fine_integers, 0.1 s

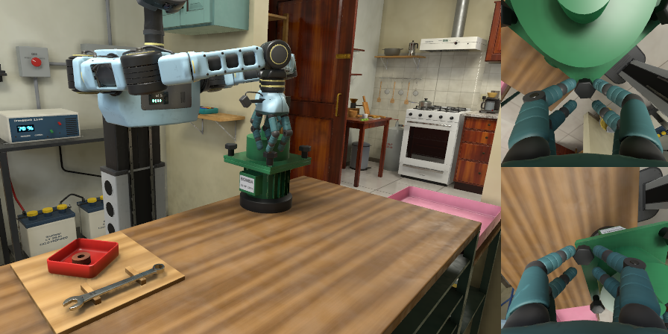R 534 9 1079, 0 0 -100, -96 28 0, 23, tips 19 -20 131, 19 20 131, -19 20 131, -19 -20 131. L 397 170 1078, 0 0 -100, -77 -63 0, 22, tips 18 19 131, 19 -19 131, -19 -20 131, -19 19 131. Base. Camera 1072 -701 1253, -63 74 -25, 76 65 3
53375,917,107863,-18787,25107,13,2322,1863,-1979,13133,1857,1963,13122,-1857,1952,13110,-1857,-1960,13102,39659,16954,107781,-28377,13474,27,2232,1834,1927,13113,1857,-1925,13088,-1857,-1950,13109,-1857,1947,13102,0,0,0

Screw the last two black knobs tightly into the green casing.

53392,824,107915,-26523,16859,-60,2322,1849,-1978,13143,1857,1951,13128,-1857,1979,13122,-1857,-1998,13085,39664,16954,107825,-31289,2545,-83,2210,1829,1906,13109,1857,-1980,13120,-1857,-1915,13115,-1857,1907,13091,-6,-8,-2
